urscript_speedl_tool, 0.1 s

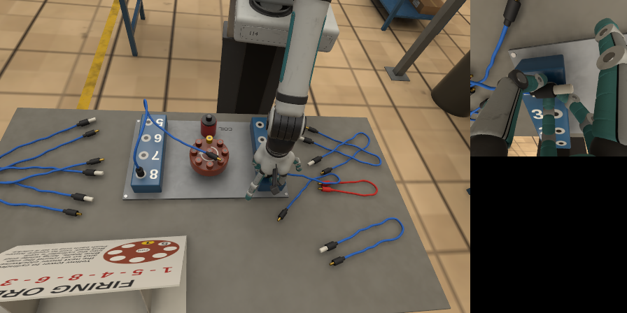R 179 659 369, 9 99 6, -51 0 86, 16, tips 0 -17 147, 90 -29 145, 10 14 147, -8 12 146, -90 -29 145. Base. Camera 1537, 10 84 54, 99 -12 0

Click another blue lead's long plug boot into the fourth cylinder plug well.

speedl(in_tool([0.000, 0.000, 0.000, 0.00, 0.00, 0.00]), a=5)
rq_move(253)
set_thumb([0.000, 0.000, 0.000])
set_index([0.000, 0.000, 0.000])
set_middle([0.000, 0.000, 0.000])
set_ring([0.000, 0.000, 0.000])
set_little([0.000, 0.000, 0.000])
set_base([0.000, 0.000, 0.00])
